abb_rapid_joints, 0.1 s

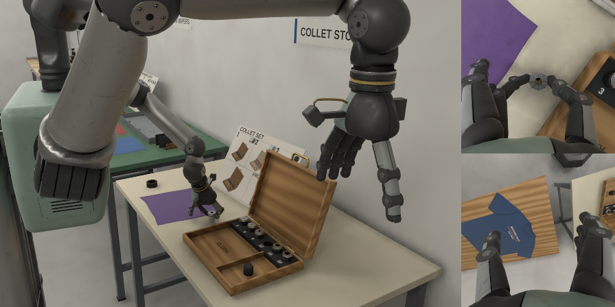R joints -16 146 13 83 -83 54 12, 481 -468 527, 0 0 -100, 0 100 0, 126, tips 0 -75 145, 23 74 147, 0 74 147, -23 74 147. L joints 84 60 -123 106 -51 -38 -98, 496 417 36, 32 28 -90, 65 -76 0, 26, tips 0 23 144, 23 -83 143, 0 -20 146, -23 -83 143. Torso joints 831. Base. Camera 119 -951 788, 30 89 -34, 95 -32 -1
T_ROB_R: MoveAbsJ [-16.3,146.4,12.7,83.5,-83.4,54.4,12.2], vmax, fine, tool0;
T_ROB_R: g_MoveTo 126.1;
T_ROB_R: Set_thumb [0.0,-75.3,145.1];
T_ROB_R: Set_index [23.0,73.6,146.7];
T_ROB_R: Set_middle [0.0,73.7,146.7];
T_ROB_R: Set_ring [-23.0,73.7,146.7];
T_ROB_L: MoveAbsJ [84.4,60.5,-122.6,106.4,-50.8,-37.9,-98.0], vmax, fine, tool0;
T_ROB_L: g_MoveTo 25.7;
T_ROB_L: Set_thumb [0.0,23.2,144.0];
T_ROB_L: Set_index [23.0,-83.3,142.8];
T_ROB_L: Set_middle [0.0,-20.1,145.6];
T_ROB_L: Set_ring [-23.0,-82.7,143.3];
Set_torso [831.4];
Set_base [0.0,0.0,0.0];

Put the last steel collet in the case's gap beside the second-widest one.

T_ROB_R: MoveAbsJ [-16.2,146.3,12.7,83.6,-83.4,54.3,12.2], vmax, fine, tool0;
T_ROB_L: MoveAbsJ [86.4,61.8,-121.6,108.7,-54.2,-37.5,-96.5], vmax, fine, tool0;
T_ROB_L: g_MoveTo 10.8;
T_ROB_L: Set_thumb [0.0,9.3,139.4];
T_ROB_L: Set_index [23.0,-80.8,143.7];
T_ROB_L: Set_middle [0.0,-0.8,138.0];
T_ROB_L: Set_ring [-23.0,-81.6,143.8];
Set_base [0.1,0.0,0.0];
